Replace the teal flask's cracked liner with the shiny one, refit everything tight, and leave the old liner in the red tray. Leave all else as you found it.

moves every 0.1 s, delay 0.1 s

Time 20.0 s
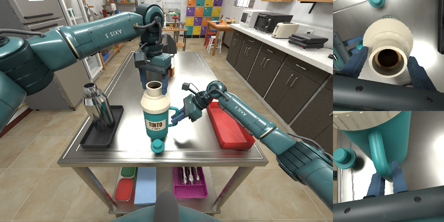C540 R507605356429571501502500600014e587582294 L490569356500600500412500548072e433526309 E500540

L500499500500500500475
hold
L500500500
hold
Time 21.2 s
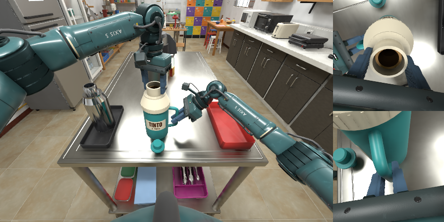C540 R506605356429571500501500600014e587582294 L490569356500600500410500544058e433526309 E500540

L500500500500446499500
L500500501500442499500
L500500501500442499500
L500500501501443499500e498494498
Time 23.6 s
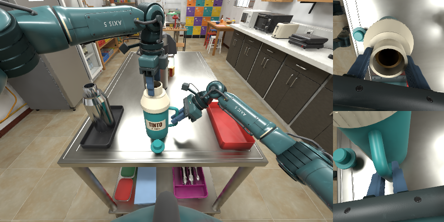C540 R506606356429571501502500600014e587582294 L490568356499600499517501599058e434515306 E500540

L500499501502467499500
L500500500502482499500
hold
L499500501501499500500
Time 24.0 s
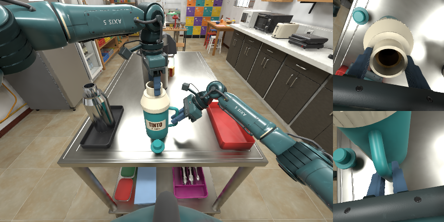C540 R506606356429571501502500600014e587582294 L490568356500600499467500594058e435513305 E500540

hold
hold
L500500500501500500511
hold
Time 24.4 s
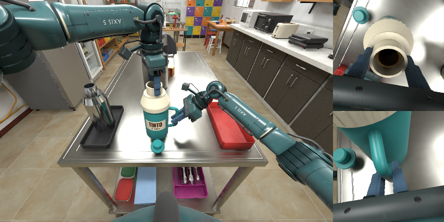C540 R506606356429571501502500600014e587582294 L490568356500600499466501594058e435513305 E500540

hold
hold
L500500500501502500500
L500500500501512500500
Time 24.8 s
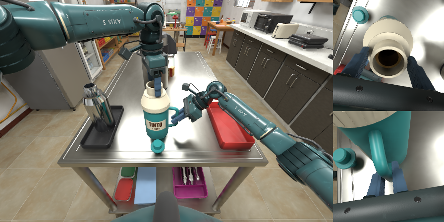C540 R507606356429571501502500600014e587582294 L490568356500600500466500594069e434513305 E500540

L500500500500525500500
L500500500500540501500
L500500500500552501500
L500500500500558501500
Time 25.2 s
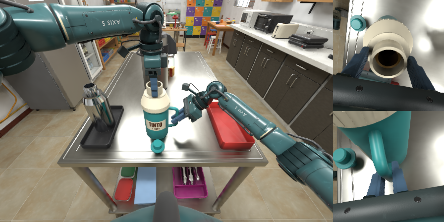C540 R507606356429571501502500600014e587582294 L490568356500600501501499600069e434514306 E500540

L500500500500558501500
L500500500500558501500
L500501500500559501500
L500500500500559501500
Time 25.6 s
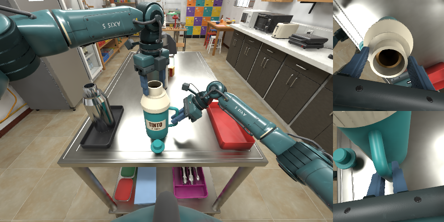C540 R507606356429571501502500600014e587582294 L490568356500600500577500564069e433518307 E500540

L500500500500558501500
L500500500500559501500
L500500500500559500500
L500500500500558500500e499502500
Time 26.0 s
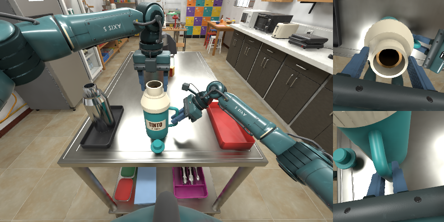C540 R507606356429571501502500600014e587582294 L490568356499600500598501482069e433520307 E500540

L500501500500558501500
L501500500501558501500
L501500500500559501500
L500500500500559501500
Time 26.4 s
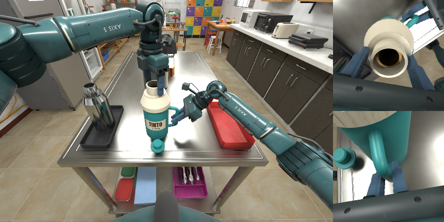C540 R507605356429571501502500600014e587582294 L490568356500600501550501413069e433521308 E500540

L500500500500559500500
L499500500500558501500
L500500500500558501500
L501500500500559501500
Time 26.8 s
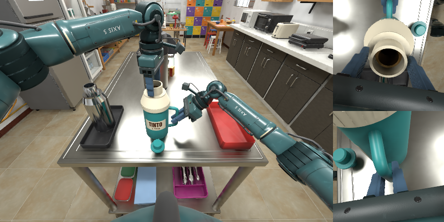C540 R507605356429571501502500600014e587582294 L490568356500600501465501406069e433523308 E500540

L500500500500558501500
L500500500500558501500
L500501500500557501500
L500501500500547500500
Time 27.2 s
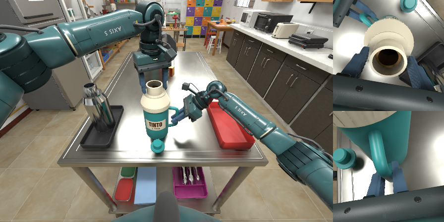C540 R507605356429571501502500600014e587582294 L490568356500600501406500466069e433525309 E500540

L500500500500533500479
L500499500500518501500
L500500500
hold
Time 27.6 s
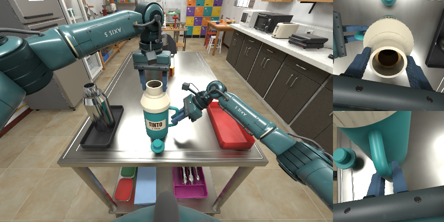C540 R507605356429571501502500600014e587582294 L490568356500600501402500518058e433526309 E500540

hold
hold
L500500500500498500500
L500500500500488500500
L500500500500474500500e500496499
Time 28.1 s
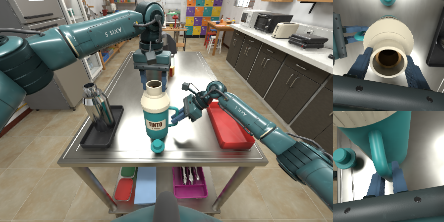C540 R507605356429571501502500600014e587582294 L490568356500600501402500518057e433526309 E500540

L500500500500459499500
L500500500500448499500
L500500500500443499500
L500500500500441498500
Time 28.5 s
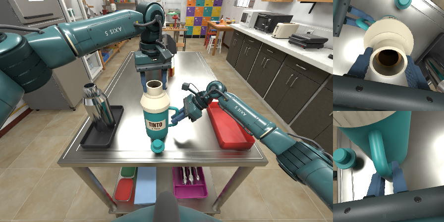C540 R506606356429571501502500600014e587582294 L490568356499600500407499463057e433524309 E500540

L500500500500441498500
L500500501501441498500
L500500501501441498500
L500500501501442498500e497493498
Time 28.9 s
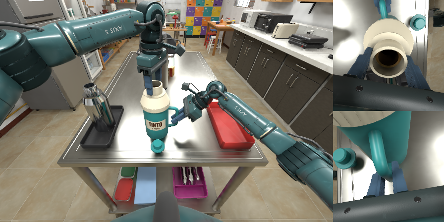C540 R506605356430571501502500600014e587582294 L490568356499600500469499405057e433523308 E500540

L500500501501441498500
L500500501502441499500
L500500501502441499500
L500500501502442499500
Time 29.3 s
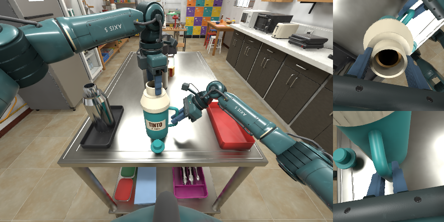C540 R506606356429571501502500600014e587582294 L490568356499600499553500416057e433521308 E500540

L500500501502442499500
L500500501501442500500
L500499500501441500500
L500499500501441500500
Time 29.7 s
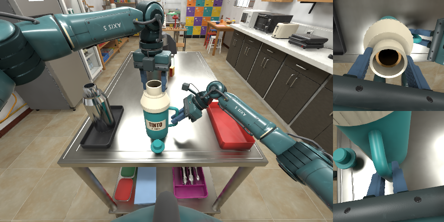C540 R507606356429571501502500600014e587582294 L490568356500600500599500486057e433520307 E500540

L500499500501441499500
L500499501501441499500
L500499500501441499500e501491497
L500499501501442499500
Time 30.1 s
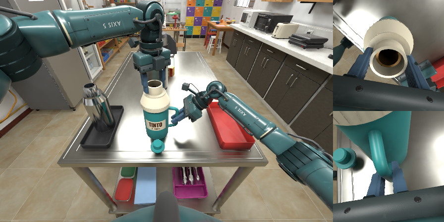C540 R507606356429571501502500600014e587582294 L490567356500600500574500567057e434517307 E500540

L500499501501442499500
L500499501501443499500
L500499500501453499500
L500499500501466499500
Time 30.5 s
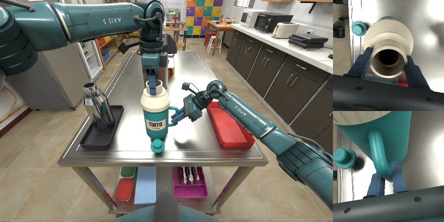C540 R507605356429571501502500600014e587582294 L490567356499600499497501600057e435514305 E500540

L500499501501482499500
hold
hold
hold
